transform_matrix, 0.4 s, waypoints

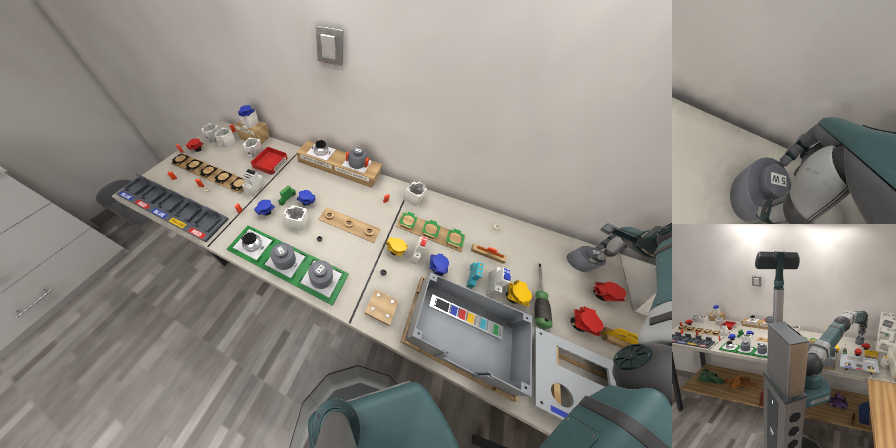R 757 355 62, 0 0 -100, 90 44 0, 31, tips 15 15 125, 15 79 126, 7 44 74. Base. Head 76 55. Camera -43 243 633, 14 56 -82, 97 -24 0
matrix: -0.437 0.899 0.001 0.757 0.899 0.437 -0.001 0.355 -0.001 0.000 -1.000 0.062; gripper: 0.031; thumb: 0.015 0.015 0.125; index: 0.015 0.079 0.126; middle: 0.007 0.044 0.074
base: 0.000 0.000 0.000
head: 1.328 0.959

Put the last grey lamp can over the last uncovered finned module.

matrix: -0.437 0.899 0.001 0.757 0.899 0.437 -0.001 0.355 -0.001 0.001 -1.000 0.061; gripper: 0.023; thumb: 0.015 0.020 0.125; index: 0.015 0.072 0.126; middle: 0.007 0.043 0.074
